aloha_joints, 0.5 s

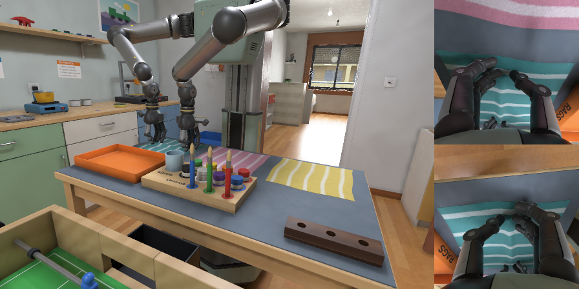R joints 78 38 -124 113 -54 -24 -29, 363 -190 19, 0 1 -100, -99 -16 0, 11, tips 0 -12 145, 23 22 147, 0 17 147, -23 23 147. L joints 76 6 -120 103 -62 -21 16, 336 2 19, 0 0 -100, 99 17 0, 12, tips 0 14 145, 23 -25 147, 0 -16 147, -23 -27 146. Torso joints 848. Base. Camera 1027 662 318, -77 -56 -29, -59 80 2
[1.318, 0.099, -2.098, 1.794, -1.083, -0.368, 0.274, 0.09, 0.000, 0.014, 0.145, 0.023, -0.025, 0.147, 0.000, -0.016, 0.147, -0.023, -0.027, 0.146, 1.361, 0.665, -2.158, 1.981, -0.944, -0.424, -0.500, 0.09, 0.000, -0.012, 0.145, 0.023, 0.022, 0.147, 0.000, 0.017, 0.147, -0.023, 0.023, 0.147, 0.848, 0.000, 0.000, 0.000]

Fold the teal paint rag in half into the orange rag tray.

[1.317, 0.099, -2.102, 1.791, -1.081, -0.375, 0.272, 0.01, 0.000, 0.005, 0.144, 0.023, -0.025, 0.147, 0.000, -0.015, 0.146, -0.023, -0.027, 0.147, 1.358, 0.666, -2.159, 1.978, -0.936, -0.431, -0.505, 0.02, 0.000, -0.003, 0.145, 0.023, 0.022, 0.147, 0.000, 0.016, 0.146, -0.023, 0.023, 0.146, 0.847, 0.000, 0.000, 0.000]
